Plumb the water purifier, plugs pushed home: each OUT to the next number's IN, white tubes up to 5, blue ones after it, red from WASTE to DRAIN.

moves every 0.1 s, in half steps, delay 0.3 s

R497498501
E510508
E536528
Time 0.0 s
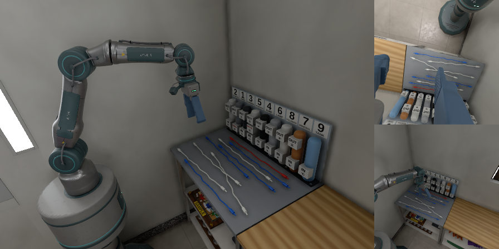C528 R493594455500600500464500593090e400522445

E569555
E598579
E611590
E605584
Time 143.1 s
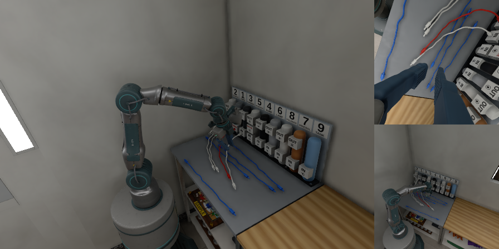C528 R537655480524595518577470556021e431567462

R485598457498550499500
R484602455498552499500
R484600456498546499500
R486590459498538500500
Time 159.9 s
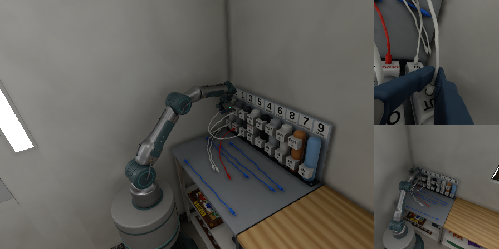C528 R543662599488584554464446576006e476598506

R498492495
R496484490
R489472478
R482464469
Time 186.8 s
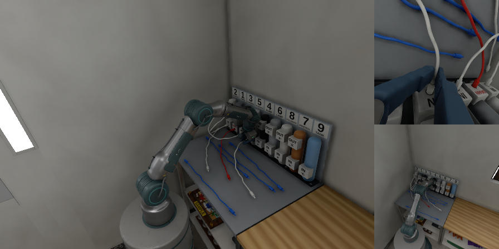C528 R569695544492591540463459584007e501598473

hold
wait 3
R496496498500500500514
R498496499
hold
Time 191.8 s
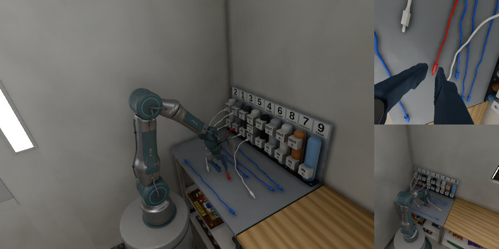C528 R529693481530595503595470509021e451567442

hold
R508510503
R516524506
R525538511
R529544513
R521544510
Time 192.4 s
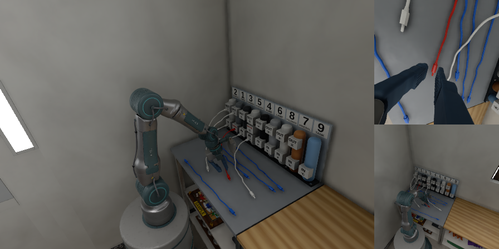C528 R530695481530595503595470509021e452567443

R510540505
R502528500
R500520498
hold
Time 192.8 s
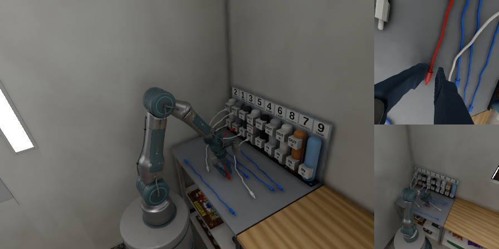C528 R535704484530595503595470509021e463570449

R498502500
hold
R498500500498498500496
hold
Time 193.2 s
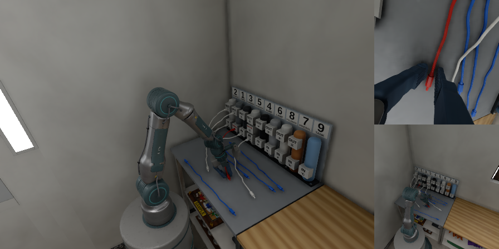C528 R535708484530595503595470509021e466572451

R500500500500500498500
hold
R498498498
R498502498
R500504498
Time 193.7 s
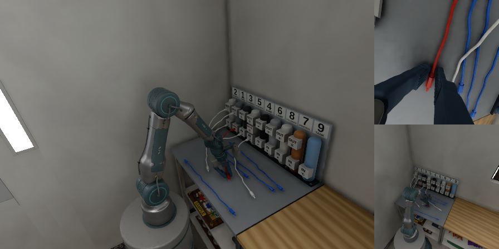C528 R535708484530595503595470510017e467572452

R500504498
R500504498500500500494
hold
R500504498500500500494
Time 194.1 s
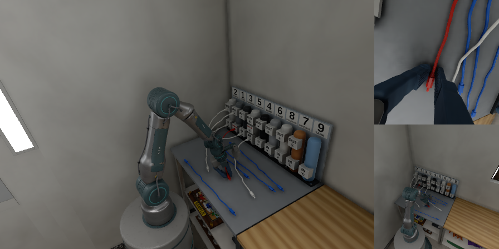C528 R535708484530595503595470509016e467572452

hold
hold
hold
R500496498
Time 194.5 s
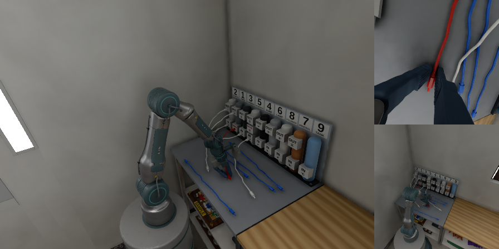C528 R535708484530595503595470509013e467572452

R500484500
R496464504500498500500
R487444513500494500500
R471432529500486500500
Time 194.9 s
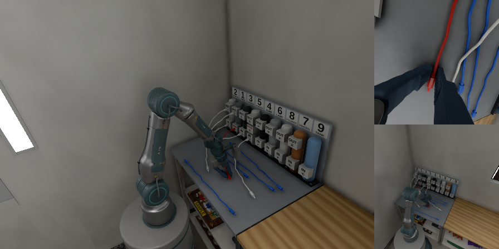C528 R535708484530595503595470509012e467572452

R456426545500478500500
R444422558500470500500
R438420565500468500500
R437422568500468500500
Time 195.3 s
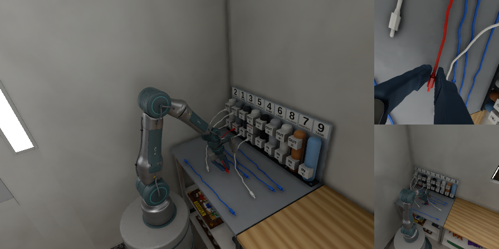C528 R531696488530595505594470516012e458569448

R440426569502468501500
R460436564502464501500
R484452559502460501500
R519472553501450498500
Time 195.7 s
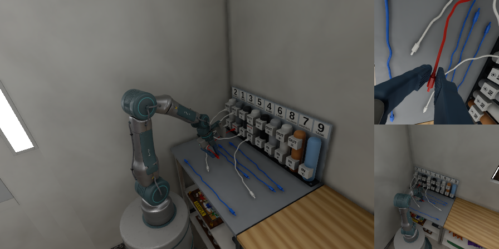C528 R519680502529595511588469537012e445567441

R546488546502440497500
R562496541504434495500
R564498541506432494500
R562498540506430495500
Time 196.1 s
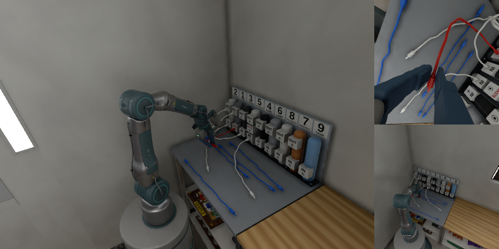C528 R518672514525595520571469563012e444566440

R563498539505430497500
R563498540505430496500
R562498540507432496500
R561498541508432497500
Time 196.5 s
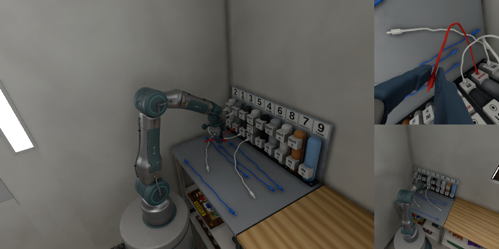C528 R532672523514594532532465588012e455569448

R564500539508434498500
R569506542506444499500
R569512541504458499500
R562518536502476499500
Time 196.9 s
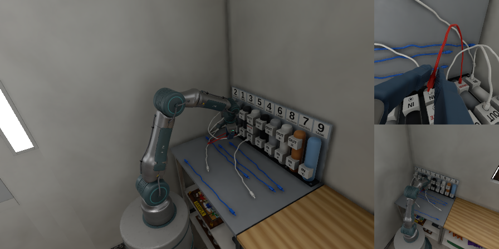C528 R545672532498592539486461591012e472575457

R551520528503490499500
R534516517
R520510509
R507502503
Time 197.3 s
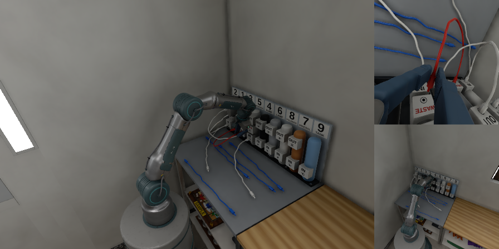C528 R559675540488591539463460583012e490586466

hold
hold
hold
hold
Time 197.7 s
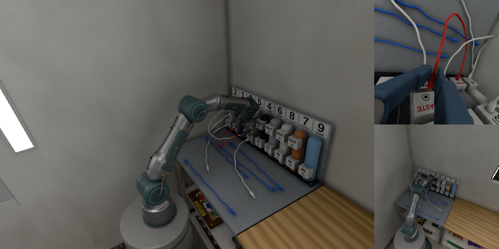C528 R563677542488591539462459583012e494591469

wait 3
R510498502501498498500
R519500506
R519500506
R512498503
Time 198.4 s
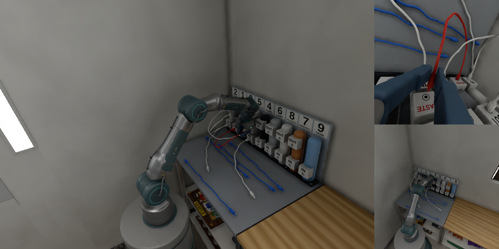C528 R563677542488591539462459583012e494591469

R510496502
R510496502
R512496503
R511496505
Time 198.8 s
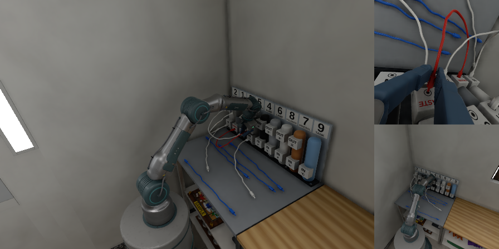C528 R567678543488591539461459583012e497593470

hold
hold
hold
hold
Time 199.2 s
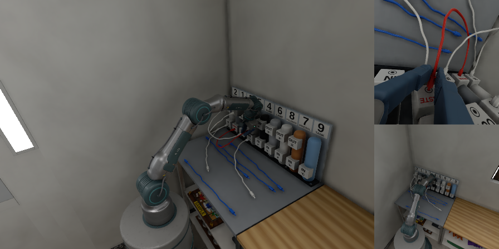C528 R569677544488591539461459583012e499595471

hold
hold
R501496498
R499498497501500498507
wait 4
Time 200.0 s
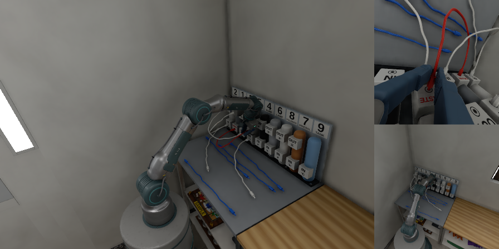C528 R569677544488591539461459583012e499595471

hold
R497496497
R491498496501502498500
R484502497502502496500
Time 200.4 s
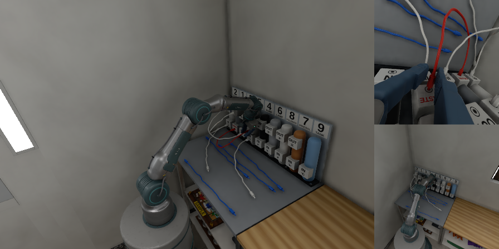C528 R569677544488591540461459583019e499595471

R477504497502502495500
R480504496502504495500
R488502493502502496500
R499502493
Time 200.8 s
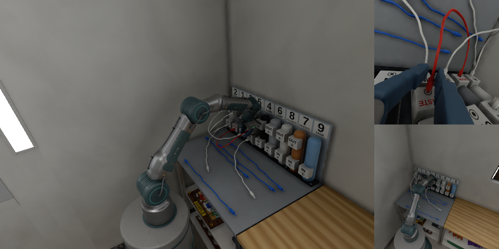C528 R567678544490591540461459583019e497593470

R508500497
R511500500
hold
hold
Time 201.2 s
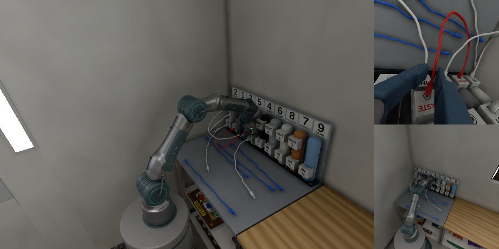C528 R566679543493591541461459583019e494591469

R500496500
R500496500500500500487
hold
hold
hold
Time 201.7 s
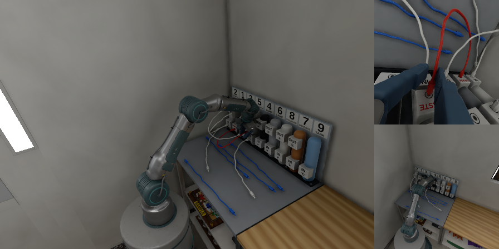C528 R567679543493591541461459583019e495592469

hold
R500496500501500498500
R500496500501500498497
hold
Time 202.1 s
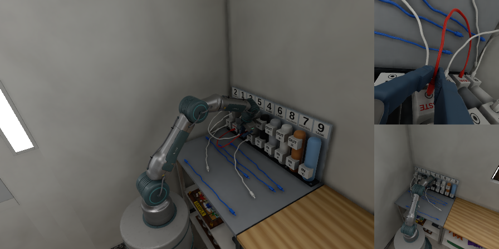C528 R567679543492591541461459583008e495592469

hold
hold
hold
hold
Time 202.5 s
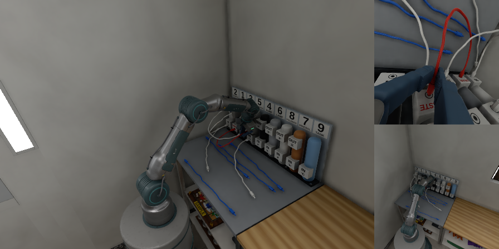C528 R567679543493591541461459583007e495592469

R498496499499500502500
R499496497498498506500
R504496500
R511498505
R517498507
R520498509
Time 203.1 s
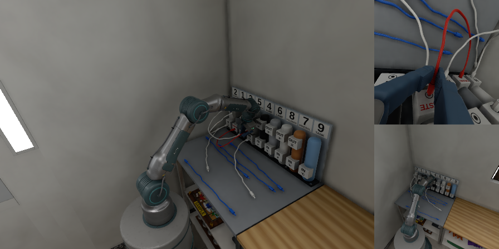C528 R567679543490591540462459583007e496593470

R524498510
R528498512
hold
R523500508
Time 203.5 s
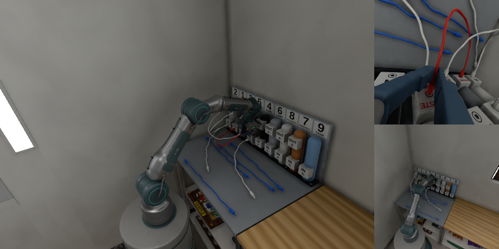C528 R568679544489591539462459583007e498595471

hold
hold
R525500509
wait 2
R512500503
R499500497
R495500496
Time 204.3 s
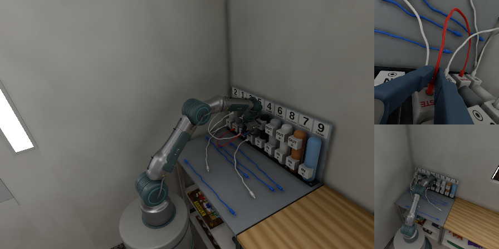C528 R569679544488591539462459583007e500597472

hold
hold
hold
hold
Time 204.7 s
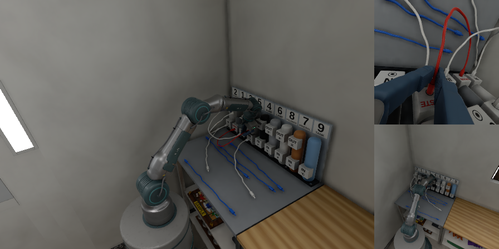C528 R569679544490591540462459583007e498594471

hold
R497498497500500500514
R499498497
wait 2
R498494495
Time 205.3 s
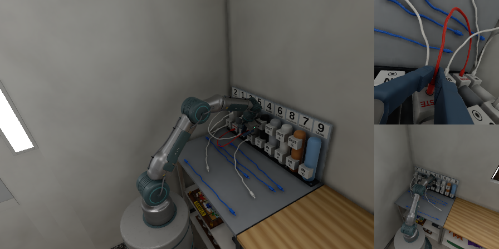C528 R569679544490591540462459583007e497594470

R496486489
R488470482
R481458474500502500500
R469456467500506500500
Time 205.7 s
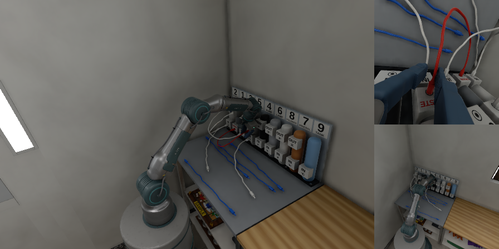C528 R569679544490591540462459583021e497594470

R457460462497514501500
R445470460497530501500
R437480462496546500500
R434490464496558501500
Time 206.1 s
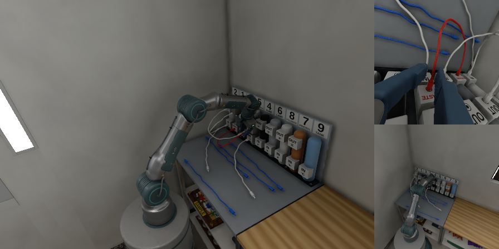C528 R565672539491591540463459584021e492588466

R436496465495564503500
R435500465496566504500
R437500462496568504500
R433498462496568503500
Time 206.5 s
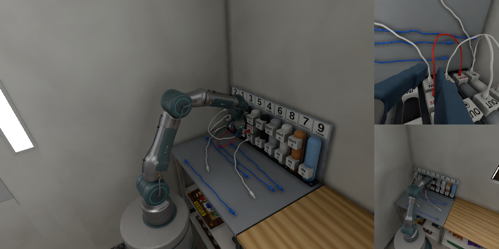C528 R553668531503592539491461592021e476577458

R433500463495568504500
R432504464496568506500
R434512462499568505500
R432526461499570506500
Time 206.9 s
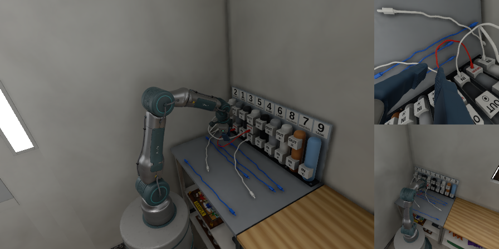C528 R539669524518593532536463586021e460570450

R431542461500570506500
R430554463499568504500
R428562461500562504500
R426564460500552504500
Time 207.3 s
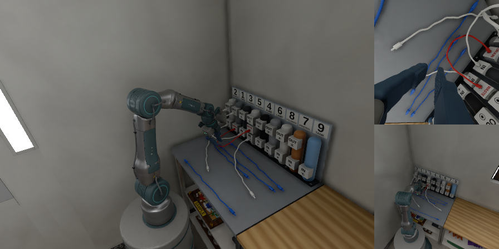C528 R525672516528594519574466558021e449567445

R428562462501538504500
R443550470501522504500
R461532479500510502500
R479514489
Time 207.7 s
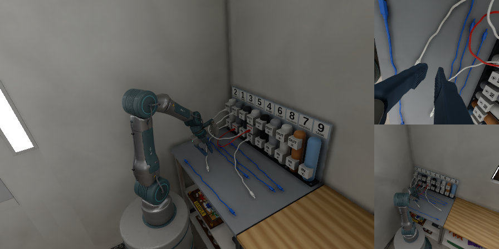C528 R510685508531595507592468521021e445567444

R493504495
hold
hold
hold
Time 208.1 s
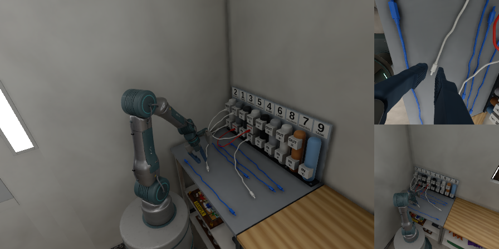C528 R502693504531595503594469512021e445567444

hold
hold
R506510501
R515524506
R525538511502498500500
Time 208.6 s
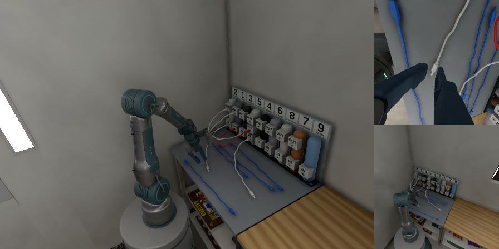C528 R502693504530595503595470512021e445567445

R527544512
R519544507
R510538503500498500500
R502528500
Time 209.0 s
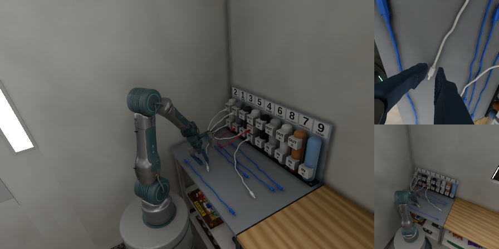C528 R506699506530595504595470512021e449568450

R500520498
R498508498
hold
hold
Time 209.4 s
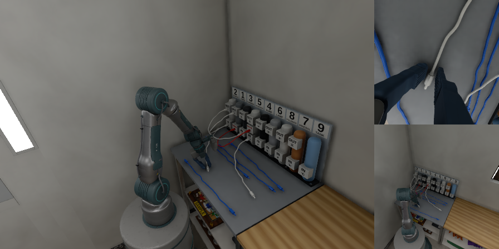C528 R508707507530595504595470513021e455570457

R498500498500500500495
hold
hold
hold
R500498498
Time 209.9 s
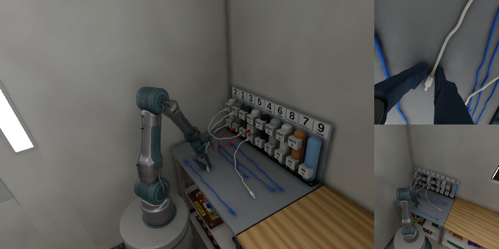C528 R508708507529595504595470513021e455571458

R500502498
R500504498500500500494
hold
hold
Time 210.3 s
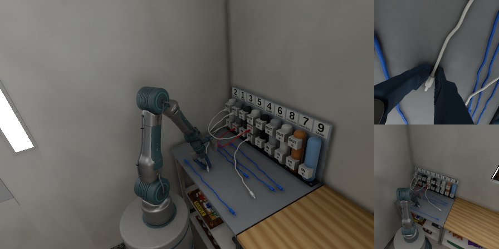C528 R508708507530595504595470513016e456571458

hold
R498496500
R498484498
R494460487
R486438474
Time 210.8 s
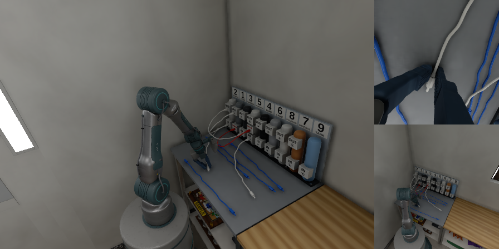C528 R508708507530595504595470513012e456571459

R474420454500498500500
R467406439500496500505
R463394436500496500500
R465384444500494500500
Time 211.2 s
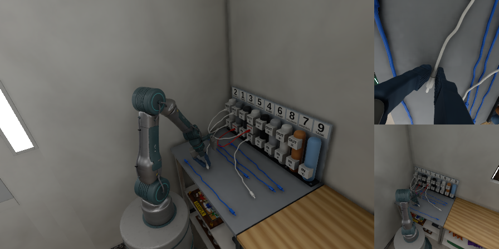C528 R507701505530595504595470513014e451568452

R469376458498494500508
R473370469498492500500
R476366477498492502500
R476364478498492502500
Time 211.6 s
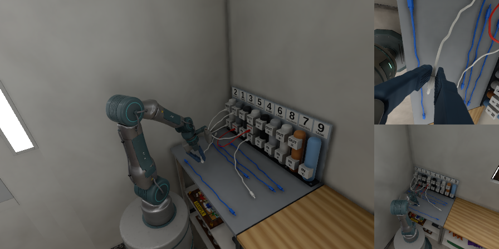C528 R499680492530595506594469516012e432566427

R476364480498492500500
R480368481500490500500
R498392491500484500500
R521426508498474501500
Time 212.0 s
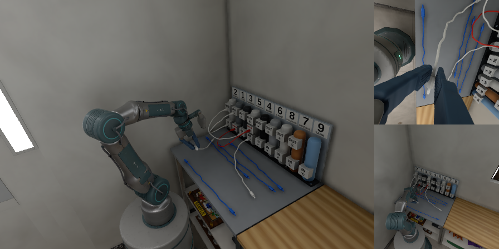C528 R494653487529595507593470522012e419571409

R555476532497460501500
R583516551500448500500
R601542562501440498500
R607552563501438498500
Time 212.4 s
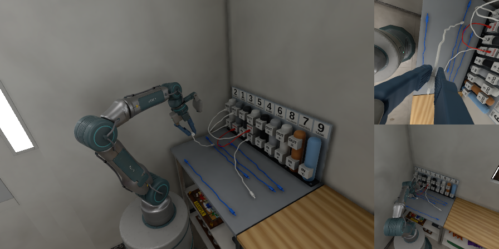C528 R493631485528595511589470534012e415572406

R606558563503438500500
R602566562503442497500
R594576560503446497500
R586584556502452499500
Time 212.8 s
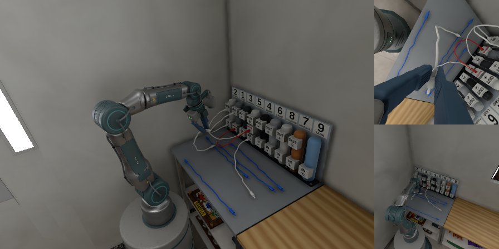C528 R512637497521596520568471567012e427567424

R581590553502456499500
R580594552501456497500
R579596550503456497500
R578594545503456497500
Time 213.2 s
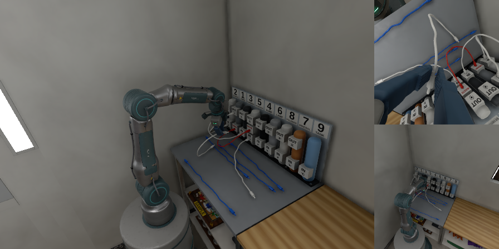C528 R532653509511596527537471588012e449567441

R576588533508452497500
R573580517512448495500
R570568504514448494500
R565558496515450496500
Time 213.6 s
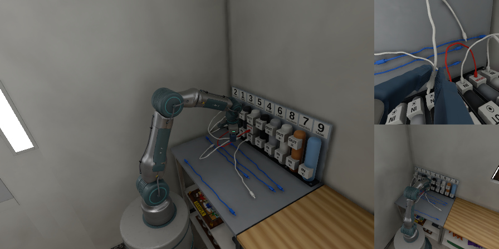C528 R549672520502595530507470595012e473575455

R556548498511462498500
R545538504507478498500
R529524507504490500500
R517512505
